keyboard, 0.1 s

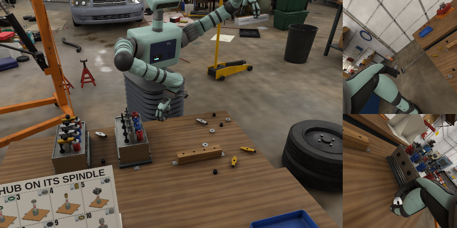R -45 753 1153, 0 100 0, -72 0 -69, 20, tips 13 23 104, 18 54 105, 3 57 105. L 406 298 1455, 0 100 0, -57 0 82, 81, tips 13 10 103, 18 -89 104, 3 -90 105. Base. Camera 834, 0 53 85, 100 1 0

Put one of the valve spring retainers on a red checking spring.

R> a8 r12 s18 q4 x15 thumb 0 1 -1 index 0 -1 0 middle 1 -1 -1
